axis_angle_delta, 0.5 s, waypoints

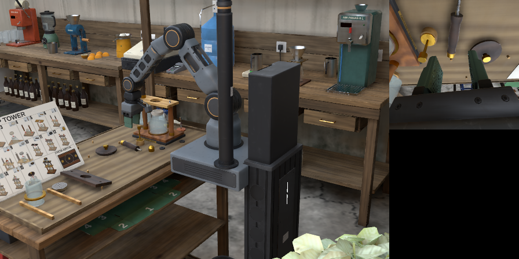R 536 30 142, 12 2 -99, -15 99 0, 44. Base. Camera -904 1451 833, 57 -75 -34, -80 -60 -4

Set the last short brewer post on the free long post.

position: -2.7 0.9 -6.8; rotation: 0.02 -0.17 -0.99 19.3
base: 0.0 0.0 0.0
